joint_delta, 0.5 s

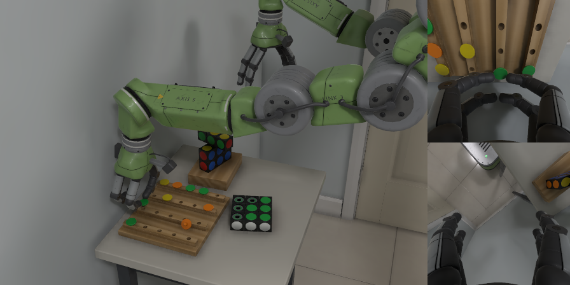R joints 9 -26 85 55 118 150 59, 461 -260 966, 0 0 -100, 65 76 0, 126, tips 18 -74 147, 18 74 147, -18 74 147, -18 -74 147. L joints -3 22 40 24 28 -93 -62, 647 165 824, 14 0 -99, 5 100 0, 16, tips 18 18 131, 18 -14 131, -18 -10 128, -18 8 128. Torso joints 750. Base. Camera 156 949 1518, 31 -80 -52, -94 -35 -2

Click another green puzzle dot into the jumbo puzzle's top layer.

R500500499501500499501500m500500500 L467296755608599281635485t500496498i500506497m500500500r500501500 B500500500
